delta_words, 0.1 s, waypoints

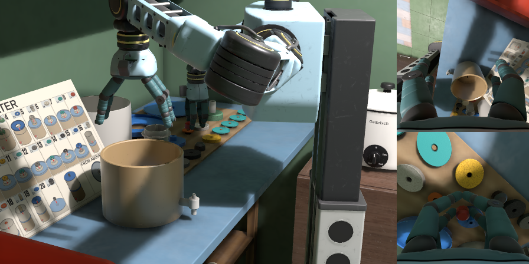R -2 577 1840, 0 100 1, 22 0 -98, 0, tips 18 -8 129, 19 6 129, -19 19 130, -19 -20 130. L -118 344 1135, 0 100 0, -99 0 12, 112, tips 18 66 131, 19 -66 131, -19 -66 131, -19 66 131. Base. Camera 640, 0 31 95, 100 -1 0

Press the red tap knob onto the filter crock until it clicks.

R right 0 open 1t500504499i500494497m500490497r500510497 L left 1 away 2 tipaway 0i500500500m500500500r500500500 B496506500
